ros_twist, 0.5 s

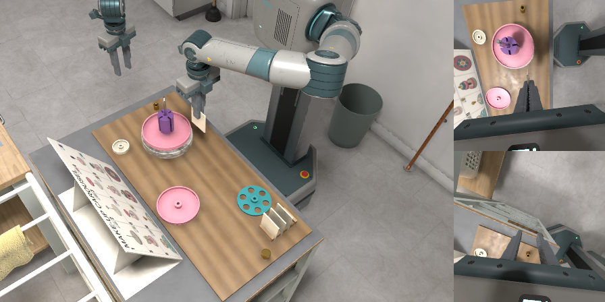R 627 -246 141, 0 0 -100, -96 -27 0, 40. L 569 139 206, 0 1 -100, -100 -7 0, 3. Base. Camera 1101 863 1175, -42 -45 -79, -78 62 6

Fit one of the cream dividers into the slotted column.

right_twist: {linear: {x: 0.000, y: -0.002, z: 0.000}, angular: {x: 0.00, y: 0.00, z: 0.00}}
right_gripper: {position: 0.040}
left_twist: {linear: {x: 0.037, y: -0.220, z: 0.032}, angular: {x: -0.01, y: 0.00, z: 0.04}}
left_gripper: {position: 0.000}
cmd_vel: {linear: {x: 0.000, y: 0.000}, angular: {z: 0.000}}
